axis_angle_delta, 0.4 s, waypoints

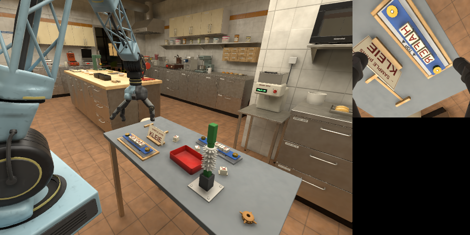R 558 157 995, 0 0 -100, -63 78 0, 129, tips 0 -78 176, 30 124 157, 0 75 178, -30 125 157. Camera 30 -464 1313, 76 53 -37, 58 -81 2

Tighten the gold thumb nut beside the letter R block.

done
